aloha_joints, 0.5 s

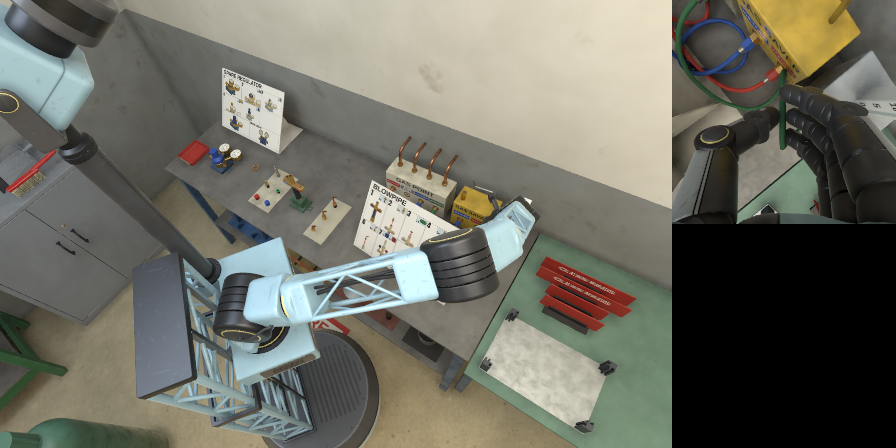R joints 24 64 39 87 -25 32 23, 843 119 162, 12 36 -93, 99 -14 7, 5, tips 0 -16 176, 30 4 177, 0 12 179, -30 9 178. Torso joints 679. Base. Camera 278 -404 1344, 6 55 -84, 94 -32 -15
[0.411, 1.118, 0.687, 1.518, -0.442, 0.559, 0.399, 0.03, 0.000, -0.016, 0.176, 0.030, 0.004, 0.177, 0.000, 0.012, 0.179, -0.030, 0.009, 0.178, 0.679, 0.000, 0.000, 0.000]

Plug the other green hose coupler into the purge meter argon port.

[0.394, 1.226, 0.732, 1.377, -0.460, 0.884, 0.170, 0.00, 0.000, -0.007, 0.173, 0.030, 0.003, 0.177, 0.000, 0.003, 0.176, -0.030, 0.006, 0.177, 0.679, 0.000, 0.000, 0.000]
